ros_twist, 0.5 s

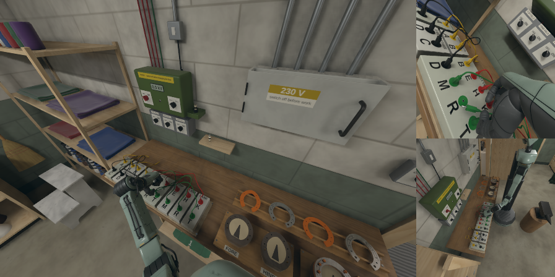R 567 -346 93, -16 -13 -98, 41 -91 5, 10, tips 22 35 129, 24 77 131, 8 53 89, -13 49 80. Base. Head -62 38. Camera 70 -76 839, 37 -70 -62, -88 -47 0

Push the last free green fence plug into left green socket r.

twist: {linear: {x: 0.015, y: 0.012, z: -0.061}, angular: {x: 0.00, y: 0.00, z: 0.02}}
gripper: {position: 0.010}
thumb: {thumb_x: 0.000, thumb_y: 0.000, thumb_z: 0.000}
index: {index_x: 0.000, index_y: 0.000, index_z: 0.000}
middle: {middle_x: 0.000, middle_y: 0.000, middle_z: 0.000}
ring: {ring_x: 0.000, ring_y: 0.000, ring_z: 0.000}
cmd_vel: {linear: {x: 0.000, y: 0.000}, angular: {z: 0.000}}
head: {pan: 0.00, tilt: 0.00}
